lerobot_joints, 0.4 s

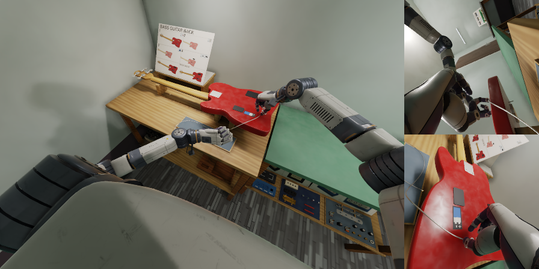R joints 77 17 -79 61 79 -53 -16, 700 -12 966, 8 -5 -100, 56 83 0, 5, tips 16 32 124, 15 62 125, 7 43 74, -10 40 66, -22 39 60. L joints 5 39 -28 106 -42 29 4, 521 95 950, 91 -41 -8, 38 89 -26, 5, tips 17 -32 106, 18 -61 108, 7 -44 74, -10 -40 66, -22 -39 59. Torso joints 737. Base. Head 26 53. Camera 116 33 1440, 54 26 -80, 44 -90 0
{"right_j1.pos": 76.5, "right_j2.pos": 16.6, "right_j3.pos": -78.6, "right_j4.pos": 61.3, "right_j5.pos": 79.4, "right_j6.pos": -52.9, "right_j7.pos": -16.1, "right_grip.pos": 5, "right_thumb_x.pos": 16.0, "right_thumb_y.pos": 32.4, "right_thumb_z.pos": 124.4, "right_index_x.pos": 15.4, "right_index_y.pos": 61.6, "right_index_z.pos": 125.0, "right_middle_x.pos": 6.6, "right_middle_y.pos": 43.4, "right_middle_z.pos": 74.2, "right_ring_x.pos": -9.9, "right_ring_y.pos": 40.3, "right_ring_z.pos": 65.7, "right_little_x.pos": -21.7, "right_little_y.pos": 38.7, "right_little_z.pos": 59.8, "left_j1.pos": 4.7, "left_j2.pos": 38.8, "left_j3.pos": -28.5, "left_j4.pos": 106.1, "left_j5.pos": -42.3, "left_j6.pos": 28.5, "left_j7.pos": 4.5, "left_grip.pos": 5, "left_thumb_x.pos": 17.4, "left_thumb_y.pos": -32.4, "left_thumb_z.pos": 106.1, "left_index_x.pos": 18.1, "left_index_y.pos": -61.2, "left_index_z.pos": 107.6, "left_middle_x.pos": 6.6, "left_middle_y.pos": -43.9, "left_middle_z.pos": 73.9, "left_ring_x.pos": -9.7, "left_ring_y.pos": -40.2, "left_ring_z.pos": 65.6, "left_little_x.pos": -21.6, "left_little_y.pos": -38.7, "left_little_z.pos": 59.5, "t1.pos": 737.3, "forward.pos": 0.0, "left.pos": 0.0, "turn_left.pos": 0.0, "pan.pos": 26.0, "tilt.pos": 53.0}

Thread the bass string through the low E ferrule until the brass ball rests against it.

{"right_j1.pos": 77.3, "right_j2.pos": 17.7, "right_j3.pos": -82.1, "right_j4.pos": 64.8, "right_j5.pos": 76.3, "right_j6.pos": -49.6, "right_j7.pos": -17.3, "right_grip.pos": 6, "right_thumb_x.pos": 14.9, "right_thumb_y.pos": 32.0, "right_thumb_z.pos": 124.4, "right_index_x.pos": 15.2, "right_index_y.pos": 61.7, "right_index_z.pos": 125.0, "right_middle_x.pos": 6.6, "right_middle_y.pos": 43.2, "right_middle_z.pos": 74.1, "right_ring_x.pos": -9.9, "right_ring_y.pos": 40.0, "right_ring_z.pos": 64.9, "right_little_x.pos": -21.5, "right_little_y.pos": 38.6, "right_little_z.pos": 59.8, "left_j1.pos": 4.8, "left_j2.pos": 38.7, "left_j3.pos": -28.5, "left_j4.pos": 106.0, "left_j5.pos": -42.3, "left_j6.pos": 28.5, "left_j7.pos": 4.5, "left_grip.pos": 6, "left_thumb_x.pos": 17.4, "left_thumb_y.pos": -31.7, "left_thumb_z.pos": 106.9, "left_index_x.pos": 18.2, "left_index_y.pos": -60.5, "left_index_z.pos": 107.3, "left_middle_x.pos": 6.6, "left_middle_y.pos": -44.0, "left_middle_z.pos": 74.1, "left_ring_x.pos": -9.7, "left_ring_y.pos": -40.1, "left_ring_z.pos": 65.4, "left_little_x.pos": -21.4, "left_little_y.pos": -38.7, "left_little_z.pos": 59.5, "t1.pos": 737.3, "forward.pos": 0.0, "left.pos": 0.0, "turn_left.pos": 0.0, "pan.pos": 25.8, "tilt.pos": 53.0}
